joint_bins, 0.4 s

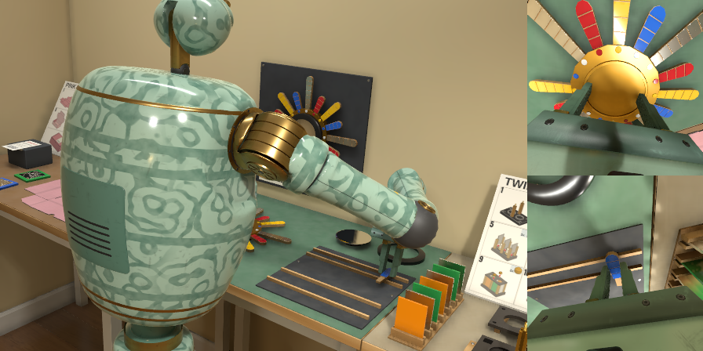R joints 56 45 -56 84 114 -126 -105, 469 -321 25, -25 0 -97, 1 -100 0, 19. L joints 93 33 -113 105 99 -79 -35, 444 143 28, 1 1 -100, -73 69 -1, 80. Torso joints 302. Base. Camera -728 -812 667, 76 56 -31, 60 -80 5

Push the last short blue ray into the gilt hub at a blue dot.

141 127 120 136 144 122 158 0 128 128 128 128 128 128 128 203 128 128 128 128
